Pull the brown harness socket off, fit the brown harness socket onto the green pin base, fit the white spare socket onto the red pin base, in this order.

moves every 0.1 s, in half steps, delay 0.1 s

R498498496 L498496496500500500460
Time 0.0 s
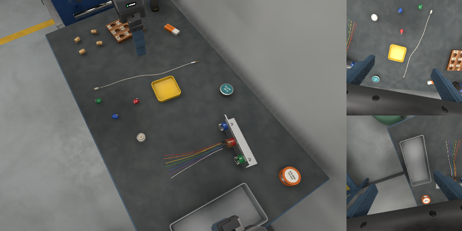C565 R520596234500600500459500591110e567557118 L473596346500600500459500591110e356585352

L507502489500500500460
L522512480500502500460e523494506
L541526464500502500460
L558540451500502500500
R500498498 L569546442500502500500
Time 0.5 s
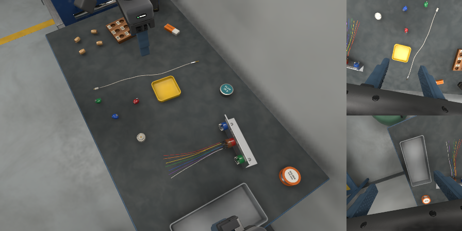C565 R520596234500600500459500591110e567557118 L479600342500600500459500591046e359584353

L575548437500504500500
L575550437500504498500e570444496
L579552435500504498500
L577552435500504498500
L577552437
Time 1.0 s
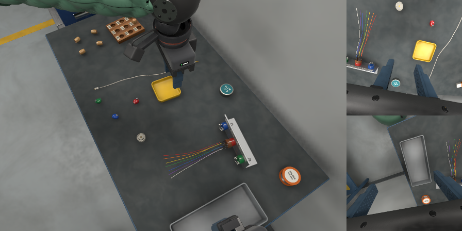C565 R520596234500600500459500591110e567557118 L499614326499600500462500593040e374571352

L577552437500504498500e593456490
L579552437e601456487
L577550437500504498500e603464485
L577550437e607474485
L573548440500504498500e606502493
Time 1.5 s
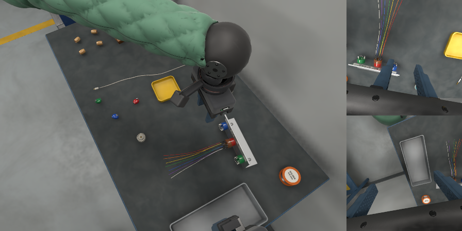C565 R520596234500600500459500591110e567557118 L519628311499600500466500594040e397560350

L569544442e605540507
L556538453498502498500e587550511
L541528466e564530503
L522512480e542510496
hold
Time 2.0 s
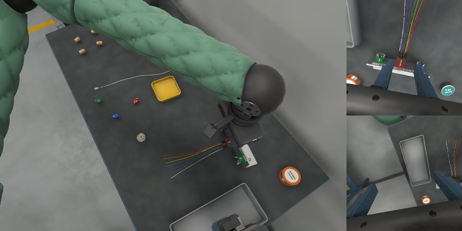C565 R520596234500600499459500591110e566557119 L533638300500600499467500594040e417565349

hold
hold
L500498498
hold
hold
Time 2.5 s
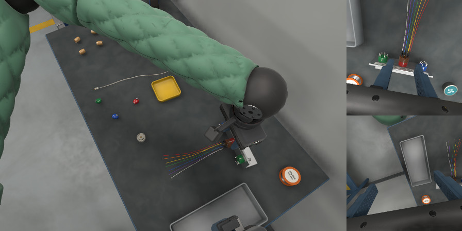C565 R520596234500600500459500591110e566557118 L534638299500600499467501594040e419565349

L498494496
L498494494
hold
hold
L500500498
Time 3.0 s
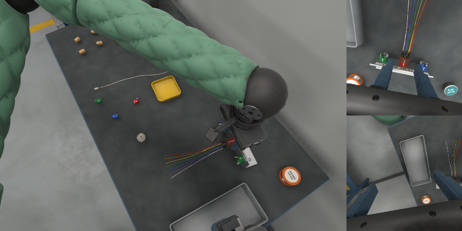C565 R520596234500600500459500591110e566557118 L534638299500600499467501594040e419564349

L500516500502502500500
L500536500
L500554500
L500560500e524524504
L500554500e524518502
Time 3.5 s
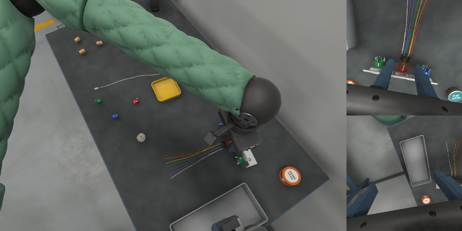C565 R520596234500600500459500591110e566557119 L534647299500600500468500595040e420567350

L500536498
L498518498
hold
hold
hold
hold
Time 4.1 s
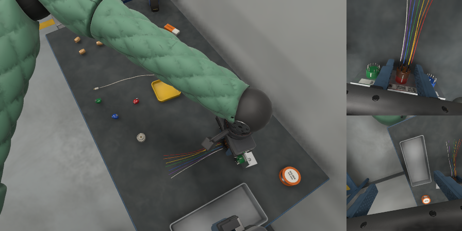C565 R520596234500600500459500591110e566557118 L534654300500600500468500595040e422570351

L500496496
hold
hold
hold
L500496498500500500460
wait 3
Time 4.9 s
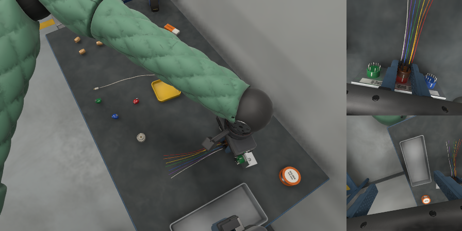C565 R520596234500600500459500591110e566557118 L534654299500600500468500595024e422570351

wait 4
L496496496
L492496495
L489496493
L485496493
L483496491500500502500
L479496490
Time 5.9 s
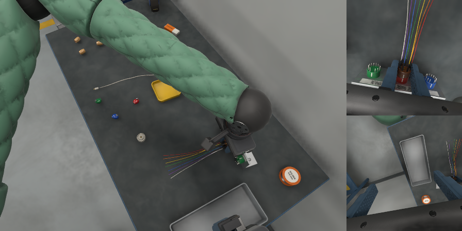C565 R521596234500600500459500591110e566557118 L534654299501600500468500595024e421570351

R498496496 L479496490
L483496491
L492496495
L494498497
L496498496
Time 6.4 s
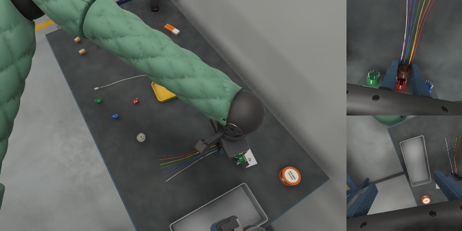C565 R520596234500600500459500591110e566557118 L530654298500600500468500595024e419570351

R498498498
hold
hold
hold
hold
L504498482
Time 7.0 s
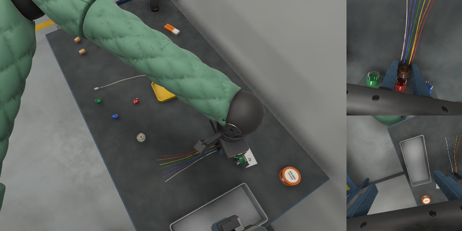C565 R520596234500600500459500591110e566557118 L530654298500600500468500595024e419570352

L509498465
L516496448e551484482
L519496442
L520496454
L518496474
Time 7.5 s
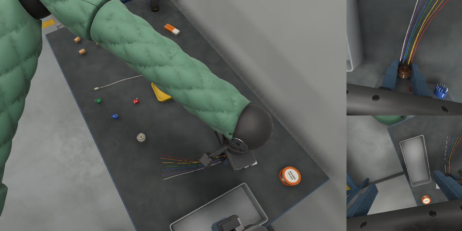C565 R520596234500600500459500591110e566557118 L533654289500600500468500595024e426567349

L511498491
L504498496
hold
hold
L502496498
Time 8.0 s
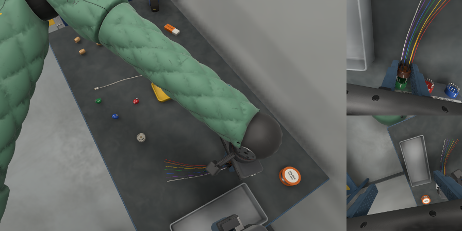C565 R520596234500600500459500591110e566557119 L536654286500600500468500595024e430567347

L504496498
L504496500
L504496500
L506496501
L506496499
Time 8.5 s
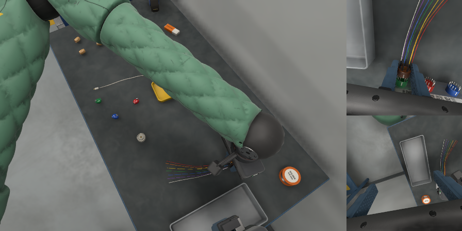C565 R520596234500600500459500591110e566557119 L537654286500600500468500595024e430567347

L506496499
hold
L502496498
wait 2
L506496499
L508496501500500500500
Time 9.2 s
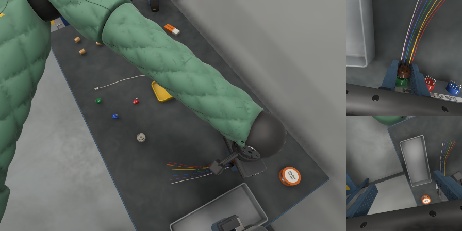C565 R520596234500600500459500591110e566557119 L537654287500600500468500595024e431567347

L512496501
L514496503
L516496503502500498500
L516496505
L516496503
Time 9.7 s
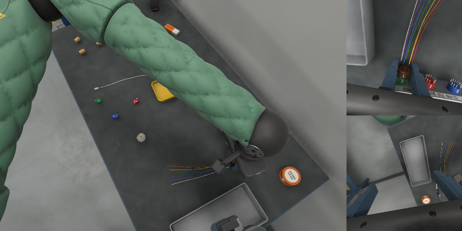C565 R520596234500600500459500591110e567557119 L538654287498600500468499595024e433567347

hold
hold
hold
L506496499500500498500
L502496498500500500500
L500496496e508496495
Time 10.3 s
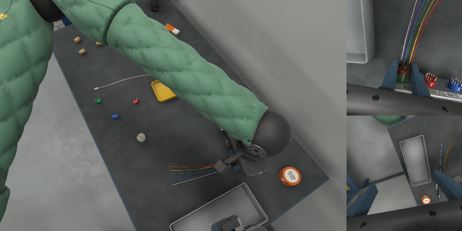C565 R520596234500600500459500591110e567557119 L539654287497600500468499595024e433567347

R498496496 L496496496
hold
hold
hold
L498496494500500500516
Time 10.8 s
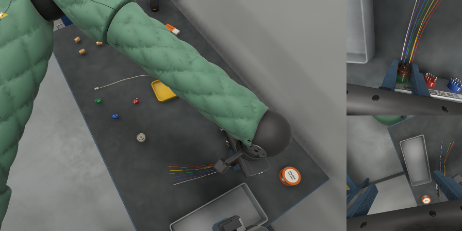C565 R520596234500600500459500591110e566557118 L539654287497600500468499595024e433566346

hold
L498496496
L498496498
L498486498
L500466498
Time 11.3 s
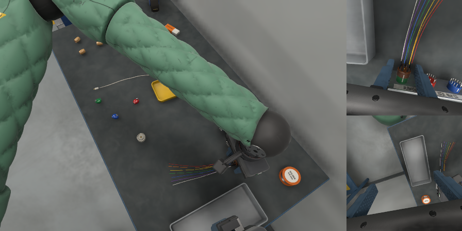C565 R520596234500600500459500591110e566557119 L538654287497600500468499595040e433566346

L494442501502504498500
L484420501502512496500e476482500
L465426509501528490500e447494513
L443452517500546482500e416522529
L428484522500556478500e395552541
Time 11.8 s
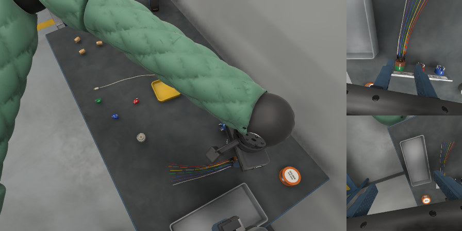C565 R520596234500600500459500591110e566557119 L534639288503600501481500598040e425563347

R498498500 L424496525500560476500e387564540
L426496522498562476500e385574536
L425496518496562476500e384580528
L423496515492562479500e378590524
L421496515488562479500e381588512
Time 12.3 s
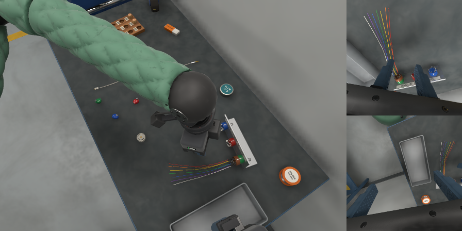C565 R520596234500600500459500591110e567557118 L514638295523597491535500594040e393579357

L421496517486562479500
R500498496 L417494517486562481500
L417496515485562483500
L415494515481564486500
L415494515479562488500
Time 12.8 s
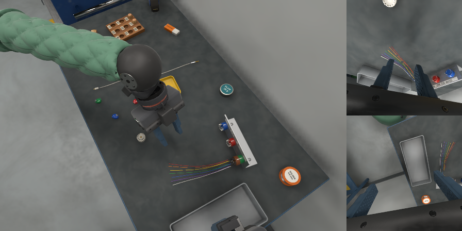C565 R520596234500600500459500591110e567557118 L494638300527590465579500562040e363602357

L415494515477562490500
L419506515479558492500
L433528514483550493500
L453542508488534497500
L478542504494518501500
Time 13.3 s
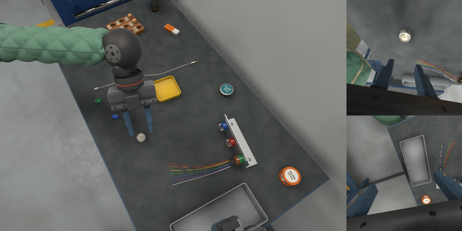C565 R520596234500600500459500591110e567558118 L474641304511580441599499517040e346616353

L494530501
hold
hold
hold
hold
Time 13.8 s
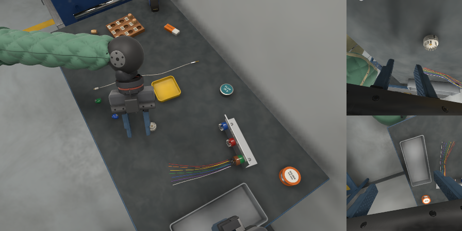C565 R520596234500600500459500591110e567558118 L473647305508579439599500513040e344618352

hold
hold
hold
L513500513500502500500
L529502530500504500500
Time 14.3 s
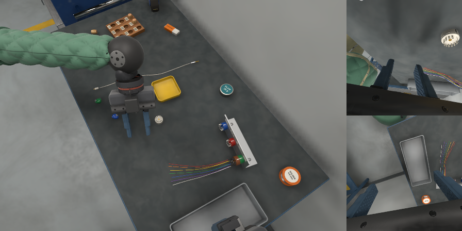C565 R520596234500600500459500591110e567558118 L473647305507579439599500513040e344618352

L546506550500508500500
R500498498 L555510562502512498500
L547524552502510498500e560466517
L531534534502506500500e543478512
L511534515e525488506
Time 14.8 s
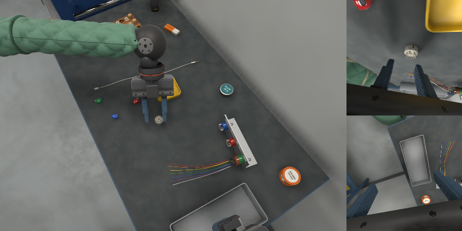C565 R521596234500600500459500591110e567557118 L484651317503579438600500505040e356611356

L502528504
R498496498 L500514498
hold
L500498496500500500500
R500498496
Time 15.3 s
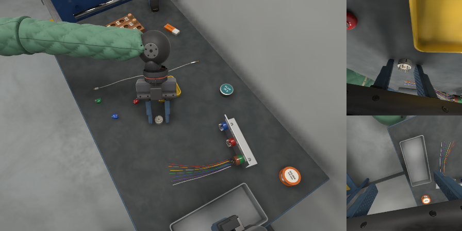C565 R520596234500600500459500591110e567557118 L486656319503579439600500504040e358610357

L498496498500500500460
hold
hold
hold
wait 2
L500474496
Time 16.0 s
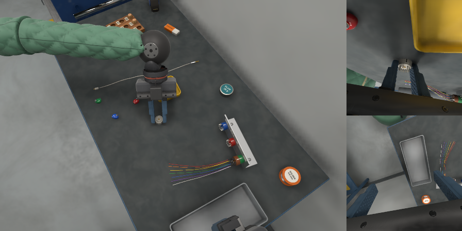C565 R520596234500600500459500591110e567558118 L485656319503579439600500504024e358610357

L500450496502500498500
L507420493507506493500
L515412489515512489500
L529436482531522481500
L540476475544530472500e547460508
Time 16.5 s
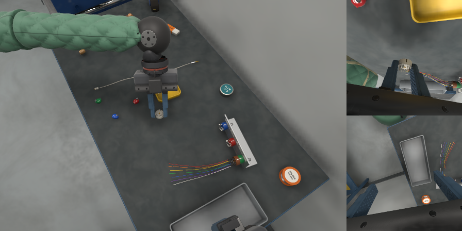C565 R520596234500600500459500591110e567558118 L487643318504582443600496500024e359608357

L548498472549536466500e545458506
L550502472551536464500
L550504474551536466500
L550502474551536466500
L552500472551536466500
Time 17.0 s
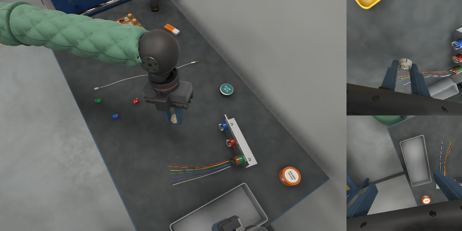C565 R520596234500600500459500591110e567557118 L499641312517596478591476465024e369599358

L552500472549536466500
L554498469551536464500e538474501
L554498469549536464500e536478501
L553494467551536464500
L553496467551536466500
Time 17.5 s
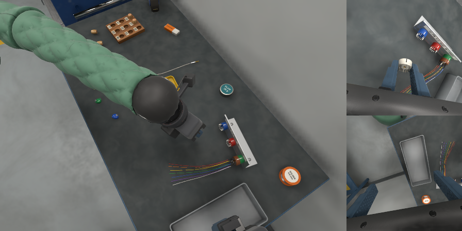C565 R520596234500600500459500591110e567557118 L513642305544589510565476428024e378593359

L553496467549536466500
L551502468547534468500
L544530476536526473500
L535558487523516482500e543520504
L530558499e537514505
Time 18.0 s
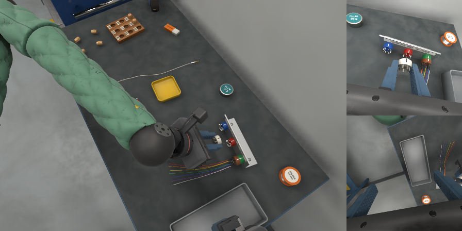C565 R520596234500600500459500591110e567557118 L526644298572565525536497407024e388592360

L525538506
L514516505
hold
hold
hold
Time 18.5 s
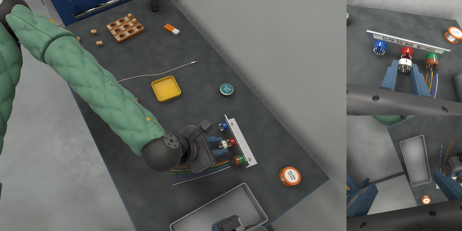C565 R520596234500600500459500591110e567557118 L532653298575561526533499406024e393594360

L502496498
L504496500502500502500
L506496499
L506496499
L506496499
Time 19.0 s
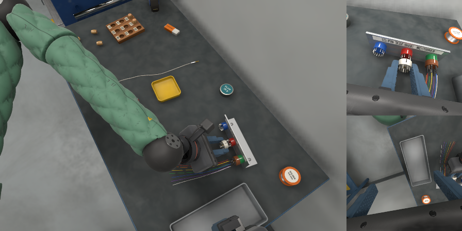C565 R520596234500600500459500591110e567557118 L533653299574561526533500406024e394594360

L506496499
L504496500
hold
hold
L498496496
L494496495
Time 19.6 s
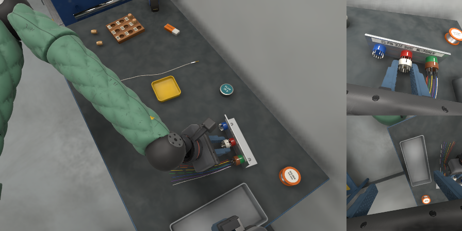C565 R520596234500600500459500591110e567557118 L533653299574562526533500406024e395593360

L492496495
hold
L498494498
L502496500
L506496499
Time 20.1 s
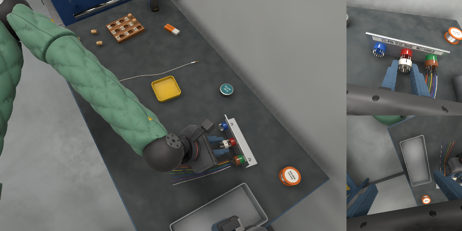C565 R520596234500600500459500591110e567557118 L533652299574561526533500406024e394594360

L506498499
L504496500
hold
hold
L504496500500500498500
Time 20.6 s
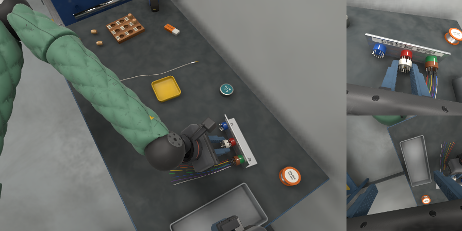C565 R520596234500600500459500591110e567557118 L533653299574562526533500406024e395594360

hold
hold
L496496496502500500500
L492496495
L492494495500500498500
